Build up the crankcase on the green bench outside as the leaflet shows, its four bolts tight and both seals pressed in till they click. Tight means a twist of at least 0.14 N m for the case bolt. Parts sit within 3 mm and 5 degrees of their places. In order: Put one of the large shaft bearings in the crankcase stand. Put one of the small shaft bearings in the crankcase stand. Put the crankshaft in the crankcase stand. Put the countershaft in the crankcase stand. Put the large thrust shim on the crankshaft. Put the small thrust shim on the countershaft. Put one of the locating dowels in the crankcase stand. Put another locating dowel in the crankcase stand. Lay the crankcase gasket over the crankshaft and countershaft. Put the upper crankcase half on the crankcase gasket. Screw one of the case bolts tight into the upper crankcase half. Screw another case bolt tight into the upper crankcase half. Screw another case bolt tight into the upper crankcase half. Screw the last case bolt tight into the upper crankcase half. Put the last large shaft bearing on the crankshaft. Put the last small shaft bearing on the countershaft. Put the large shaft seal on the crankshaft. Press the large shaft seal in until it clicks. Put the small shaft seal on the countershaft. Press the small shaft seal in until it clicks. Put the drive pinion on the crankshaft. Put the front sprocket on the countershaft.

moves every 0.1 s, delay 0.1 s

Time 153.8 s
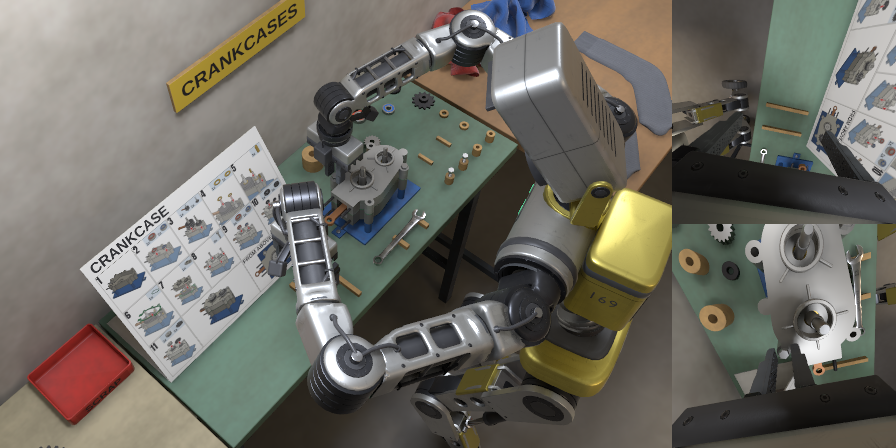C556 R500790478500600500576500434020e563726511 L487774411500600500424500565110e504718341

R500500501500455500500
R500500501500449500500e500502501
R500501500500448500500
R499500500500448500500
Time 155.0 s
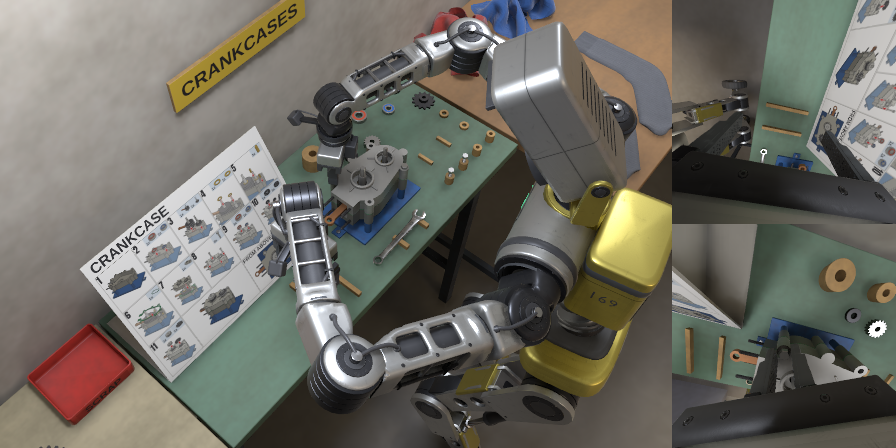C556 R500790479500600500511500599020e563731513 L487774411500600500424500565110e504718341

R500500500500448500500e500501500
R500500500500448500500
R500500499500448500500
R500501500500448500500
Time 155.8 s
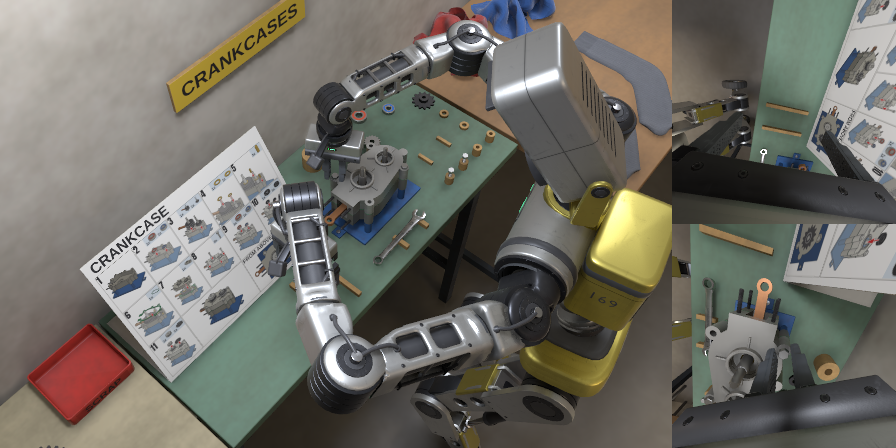C556 R500790479500600500401500511020e563733513 L487774411500600500424500565110e504718341

R500500500500449500500e500500500
R500501500500448500500
R500500500500448501500
R500500500500448500500
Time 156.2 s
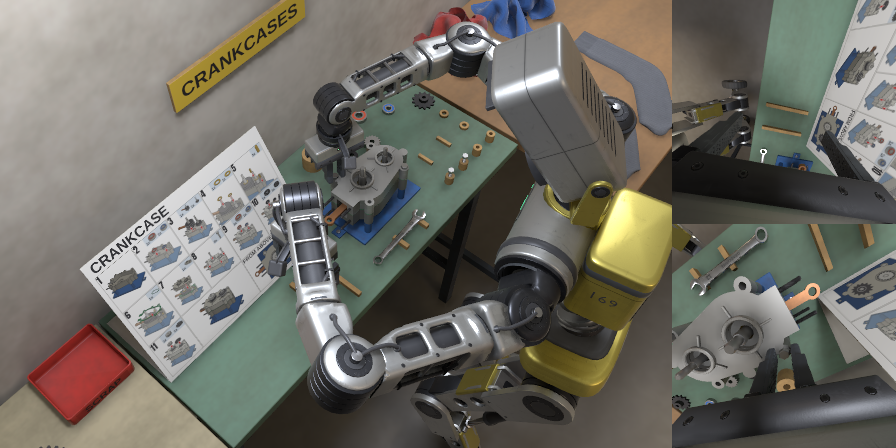C556 R500790479500600500422500438020e563734513 L487774411500600500424500565110e504718341

R500499500500452500500e500500500
R500500500500470500500
R500500500500489500500
hold
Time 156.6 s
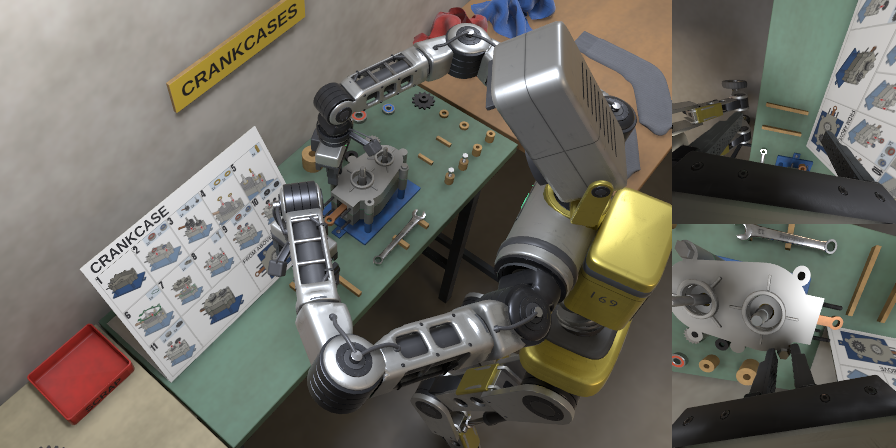C556 R500790479500600500475500403020e563735513 L487774411500600500424500565110e504718341

R500500500500500500487
hold
hold
hold
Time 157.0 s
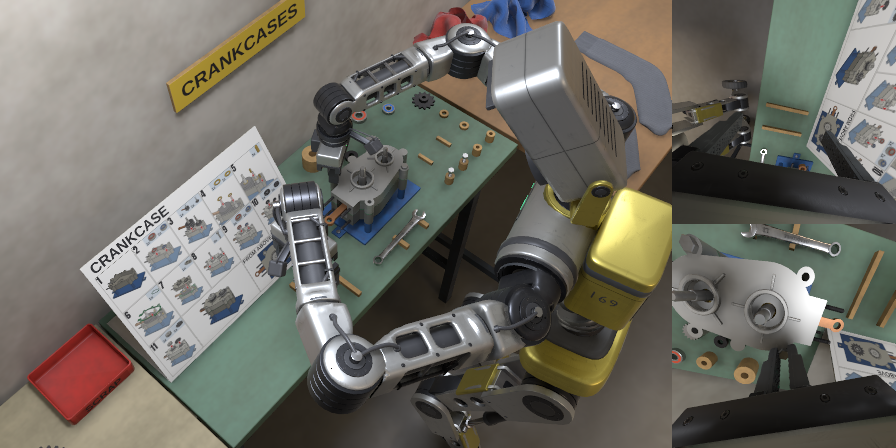C556 R500790479500600500477500403012e563735513 L487774411500600500424500565110e504718341

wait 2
R500500500500523500500
R500500500500545500500e501496500
R500500500500552500500
R500500500500553500500
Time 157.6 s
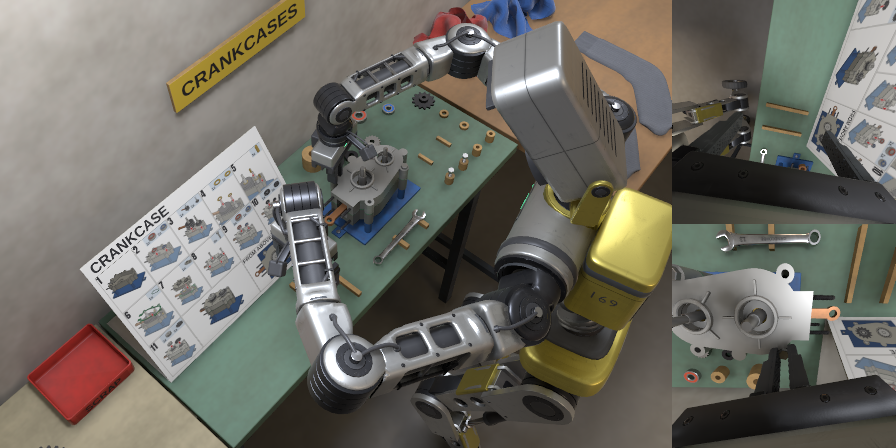C556 R500790479500600500446500416012e563734513 L487774411500600500424500565110e504718341

R500500500500554500500
R500500500500553500500e499497499
R500500500500553500500
R500500500500553500500
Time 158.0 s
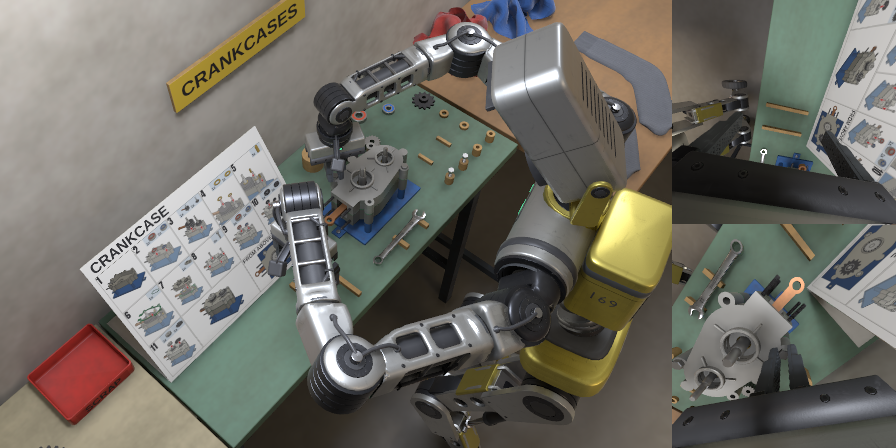C556 R500790479500600500402500480012e563734513 L487774411500600500424500565110e504718341

R500500500500553500500e499497499
R500500500500554500500
R500500500500554500500
R500500500500553500500e500495499
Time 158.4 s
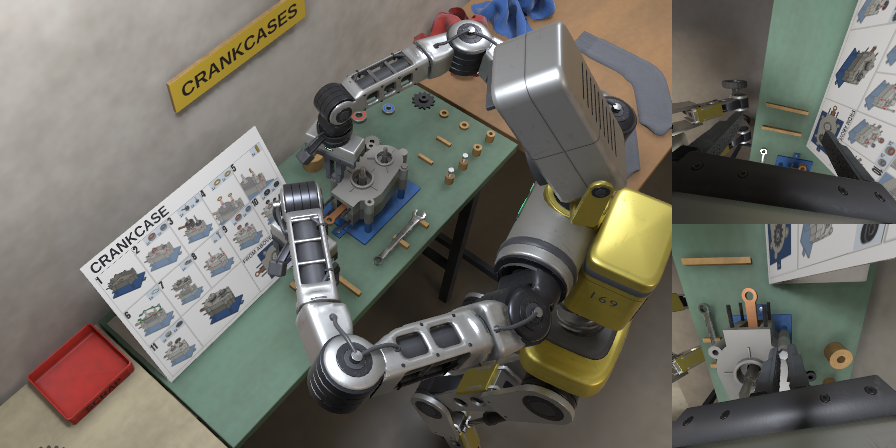C556 R500790479500600500418500557012e563733513 L487774411500600500424500565110e504718341

R500500500500553500500
R500500500500553500500
R500500500500553500500
R500500500500554500500e500495499
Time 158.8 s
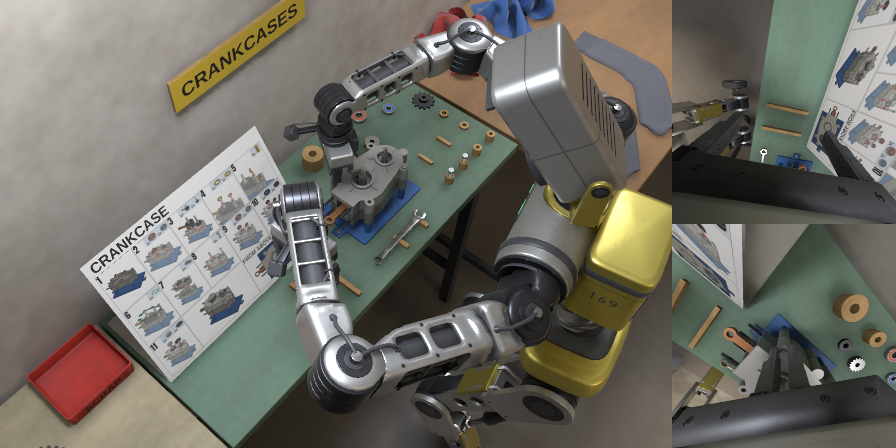C556 R500790479500600500484500599012e563732513 L487774411500600500424500565110e504718341

R500500500500554500500
R500500500500553500500
R500500500500553500500e500496499
R500500500500553500500
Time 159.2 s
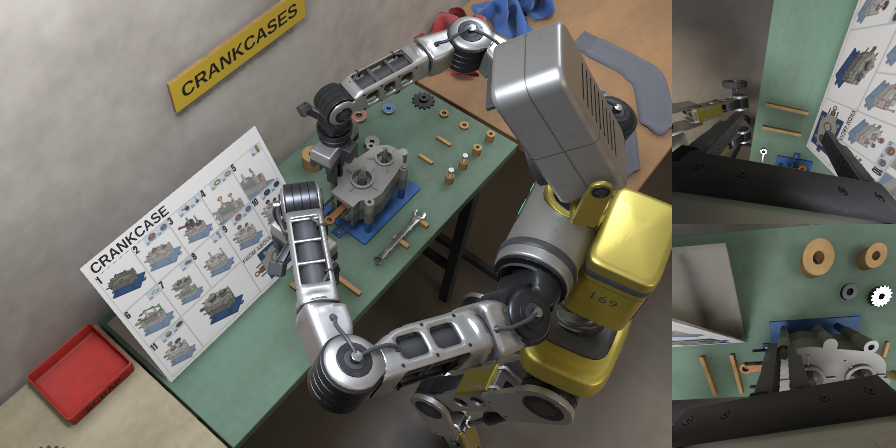C556 R500790479500600500560500580012e563730512 L487774411500600500424500565110e504718341

R500500500500553500500
R500500500500554500500e501494499
R500500500500554500500
R500499500500553500500
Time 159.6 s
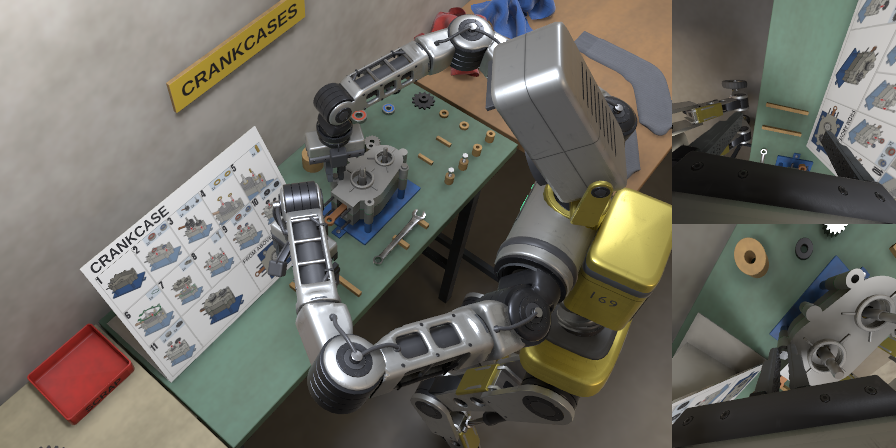C556 R500790479500600500599500512012e563728512 L487774411500600500424500565110e504718341

R500499500500553500500e501494499
R500499500500550500510
R500499500500531500508
R500500500500507500500
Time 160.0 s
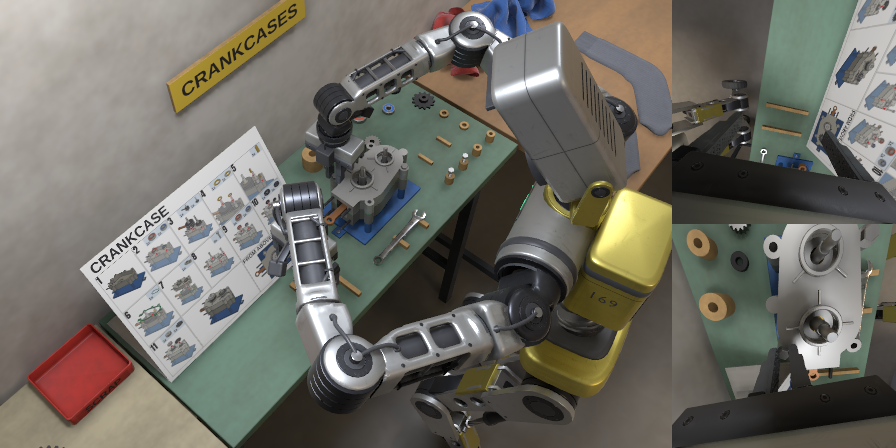C556 R500790478500600500578500438022e563726511 L487774411500600500424500565110e504718341

R500501500500479500500
R500500500500457500500e500503501
R500500500500448500500
R500500500500447500500
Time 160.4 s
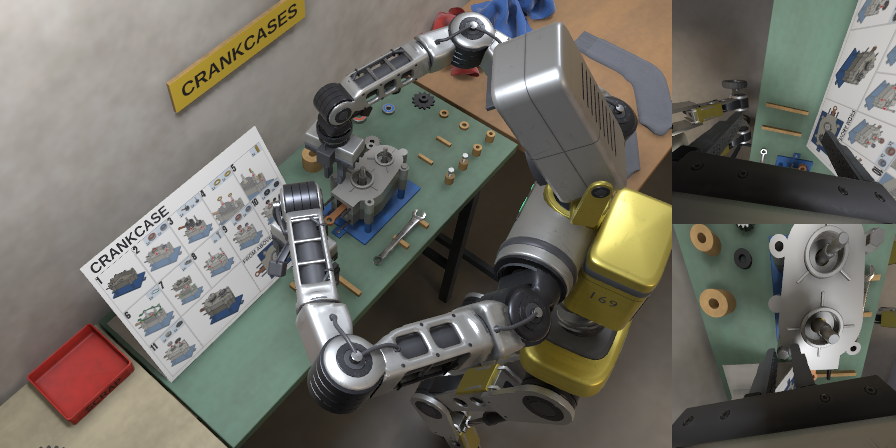C556 R500790479500600500591500458020e563727512 L487774411500600500424500565110e504718341

R500501501500447500500e500504501
R500500500500447500500
R500499500500447500500
R500500500500447500500e500503501
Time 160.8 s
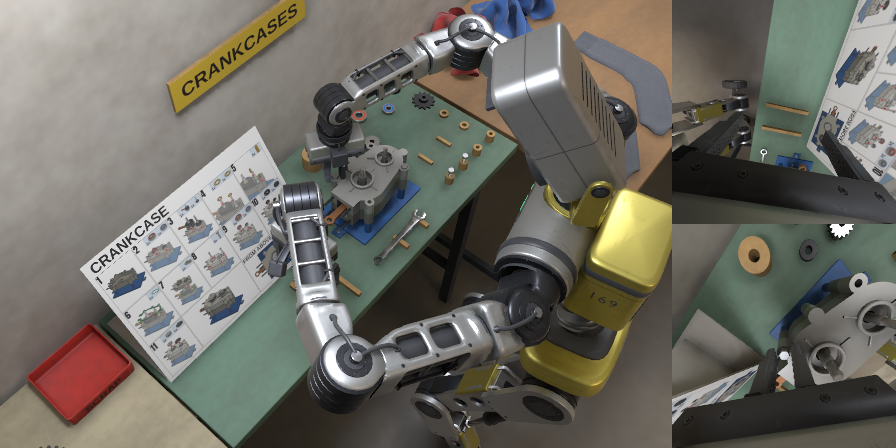C556 R500790479500600500593500536020e563729512 L487774411500600500424500565110e504718341

R500500500500447500500
R500500500500446500500
R500501500500446500500e499504500
R500500500500447500500
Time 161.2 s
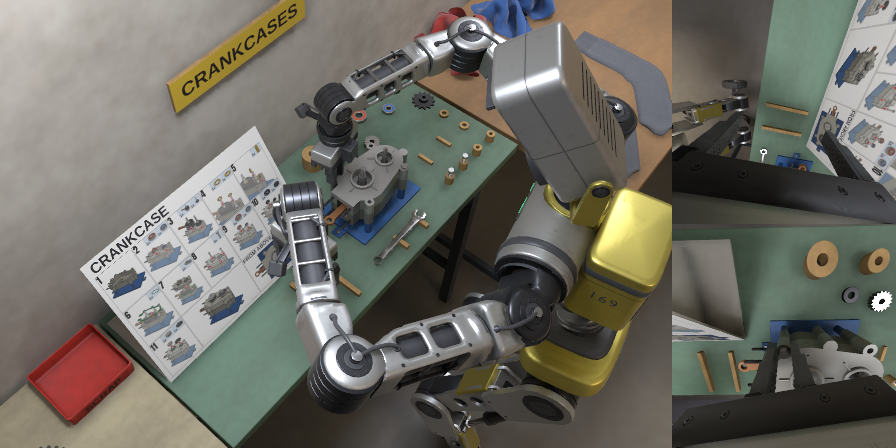C556 R500790479500600500538500592020e563731513 L487774411500600500424500565110e504718341

R500500500500447500500
R500500500500447500500e500501500
R500500500500447500500
R500499500500447500500
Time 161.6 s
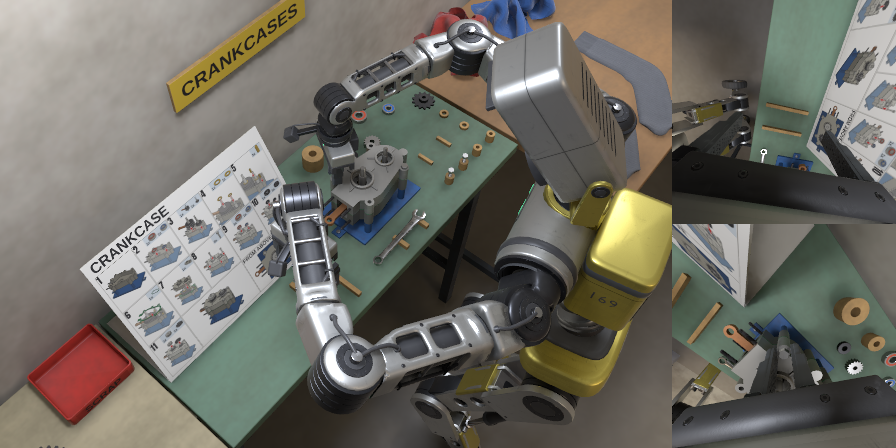C556 R500790479500600500460500592020e563732513 L487774411500600500424500565110e504718341

R500500500500446500500e501502501
R500500500500446500500
R500500500500447500500
R500501500500447500500e500501500
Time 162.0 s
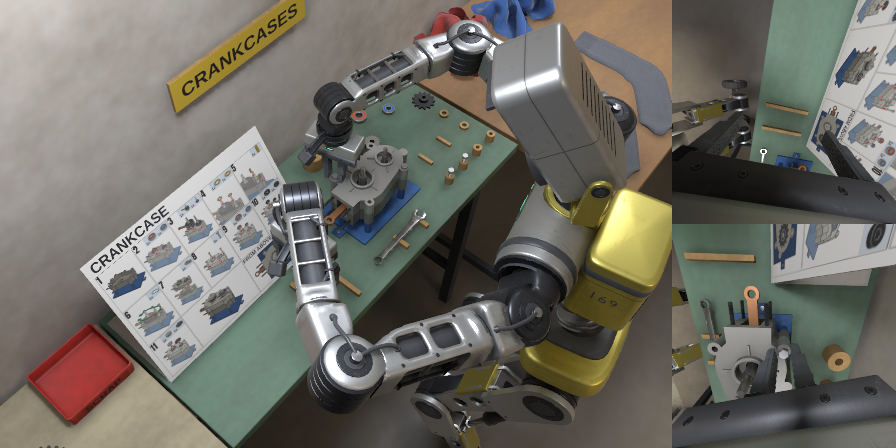C556 R500790479500600500406500534020e563733513 L487774411500600500424500565110e504718341

R500500500500447500500
R500500500500447500500
R500500500500447501500
R500500500500446501500e499500500
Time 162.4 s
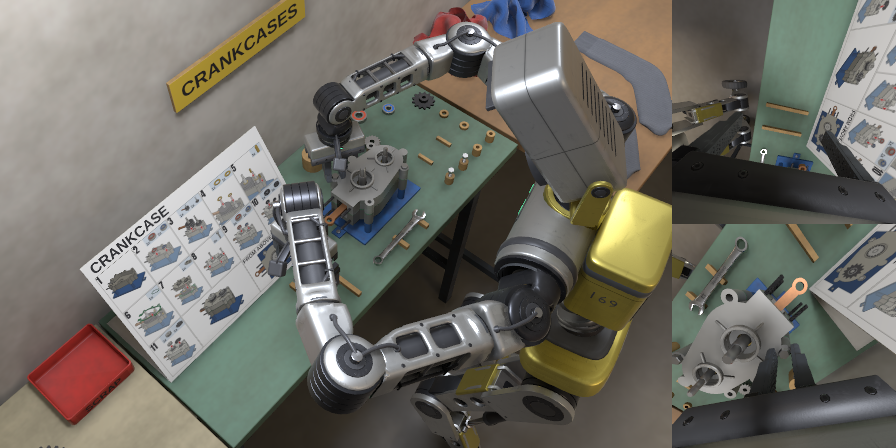C556 R500790479501600500410500457020e563734513 L487774411500600500424500565110e504718341

R500500500500446500500
R500500500500451500500
R500500500500469500500
hold
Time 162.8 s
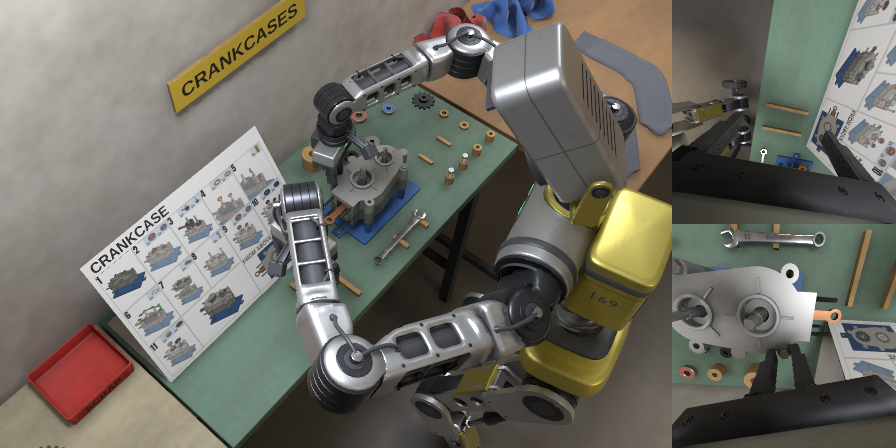C556 R500790479500600500467500406020e563735513 L487774411500600500424500565110e504718341

hold
R500500500500500500487
hold
hold
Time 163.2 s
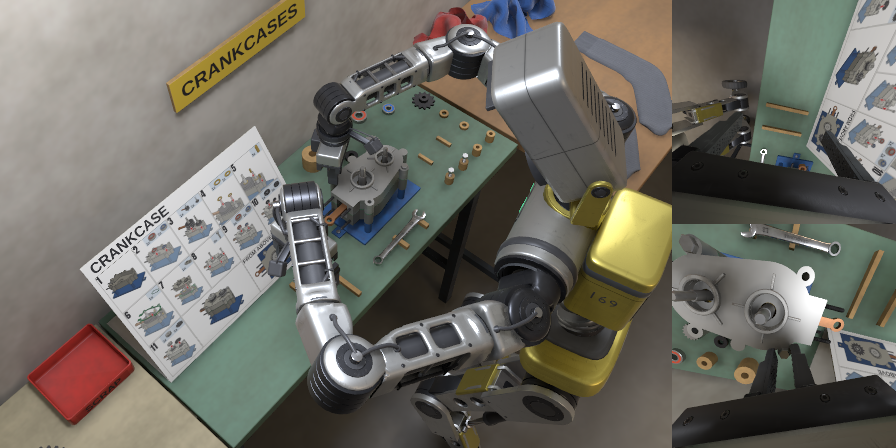C556 R500790479500600500477500403015e563735513 L487774411500600500424500565110e504718341

R500500500
hold
hold
R500500500500523500500e499496499
R500500500500545500500
